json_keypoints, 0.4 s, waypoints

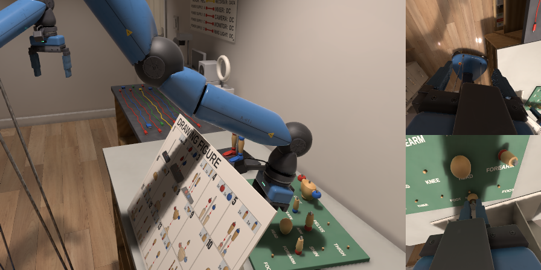R 39 -640 834, -6 26 -97, -98 -21 0, 15. L 512 13 1061, 0 0 -100, 0 -100 0, 94. Base. Camera -553 -503 1325, 91 0 -41, 1 -100 3
{"right": {"points": [45.4, -670.8, 950.1, 55.4, -636.5, 834.2, 21.6, -643.8, 834.3]}, "left": {"points": [512.0, 13.3, 1181.2, 512.1, -43.8, 1061.2, 512.1, 70.2, 1061.1]}, "base": [0.0, 0.0, 0.000]}

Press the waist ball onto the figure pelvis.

{"right": {"points": [45.8, -670.7, 942.5, 55.7, -636.6, 826.6, 22.0, -643.9, 826.7]}, "base": [0.0, 0.1, 0.000]}
